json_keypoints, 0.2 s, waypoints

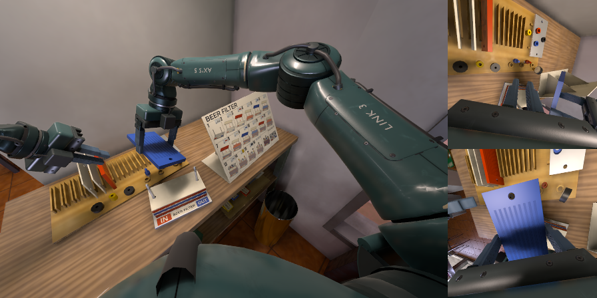R 489 109 210, -16 36 -92, 58 -72 -39, 87. L 480 262 199, 40 -43 -81, 30 -77 57, 16. Base. Camera 111 -18 504, 73 -16 -67, -21 -98 0
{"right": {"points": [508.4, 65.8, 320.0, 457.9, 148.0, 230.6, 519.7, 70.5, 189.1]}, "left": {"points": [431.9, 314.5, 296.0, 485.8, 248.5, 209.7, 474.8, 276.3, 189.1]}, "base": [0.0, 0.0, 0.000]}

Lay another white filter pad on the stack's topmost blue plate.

{"right": {"points": [500.6, 67.8, 317.3, 444.6, 135.8, 221.9, 514.7, 73.7, 188.3]}, "left": {"points": [447.8, 330.3, 286.8, 498.3, 281.1, 188.0, 484.8, 311.2, 172.8]}, "base": [-0.1, 0.0, 0.000]}
